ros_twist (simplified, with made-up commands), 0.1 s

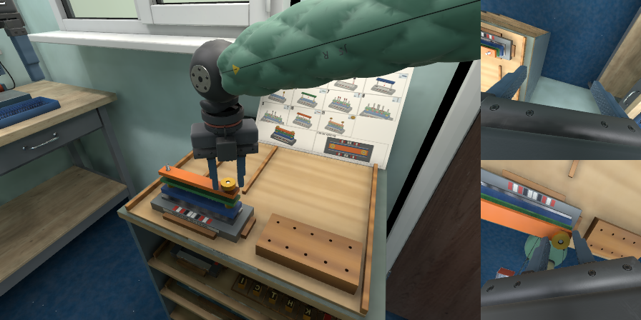R 641 -3 129, 0 0 -100, 49 -87 0, 39. L 590 404 324, 0 0 -100, 0 100 0, 110. Base. Camera 309 -170 431, 76 32 -56, 37 -93 -3

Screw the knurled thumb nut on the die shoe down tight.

right_twist: {linear: {x: 0.000, y: -0.001, z: 0.000}, angular: {x: 0.07, y: 0.01, z: 2.00}}
right_gripper: {position: 0.039}
left_twist: {linear: {x: -0.003, y: 0.004, z: 0.000}, angular: {x: 0.00, y: 0.00, z: 0.00}}
left_gripper: {position: 0.110}
cmd_vel: {linear: {x: 0.000, y: 0.000}, angular: {z: 0.00}}
